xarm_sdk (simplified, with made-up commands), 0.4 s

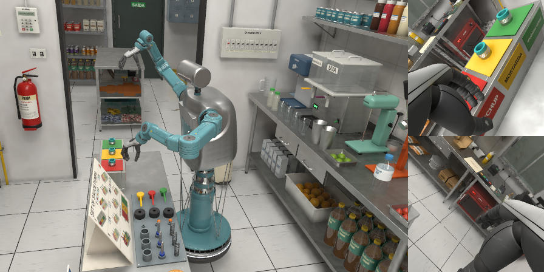R 403 -408 487, 0 0 -100, 100 0 0, 96, tips 15 -12 123, 21 106 124, 4 106 125. L 490 151 143, 0 -1 -100, -86 50 0, 30, tips 15 -24 125, 24 -69 126, 6 -69 125. Base. Camera 731 1739 1039, -34 -84 -42, -94 34 8
right.set_servo_cartesian([403.0, -408.3, 487.0, -179.9, 0.0, 90.0])
right.set_gripper_position(850)
right.move_thumb(15.0, -12.0, 123.1)
right.move_index(21.2, 105.6, 124.3)
right.move_middle(4.0, 106.3, 125.3)
left.set_servo_cartesian([489.7, 150.9, 143.1, -180.0, -0.3, -120.3])
left.set_gripper_position(266)
left.move_thumb(15.4, -24.2, 125.0)
left.move_index(24.1, -69.3, 125.9)
left.move_middle(6.5, -69.1, 125.4)
base.move(0.0, 0.0, 0.0)

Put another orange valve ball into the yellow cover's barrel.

right.set_servo_cartesian([402.9, -408.4, 486.7, -179.8, 0.0, 90.0])
left.set_servo_cartesian([460.6, 249.7, 121.7, -180.0, -0.2, -121.7])
left.set_gripper_position(267)
left.move_thumb(15.1, -23.7, 125.0)
left.move_index(24.0, -68.8, 125.8)
left.move_middle(6.4, -68.9, 125.5)
base.move(-0.1, 0.1, 0.0)
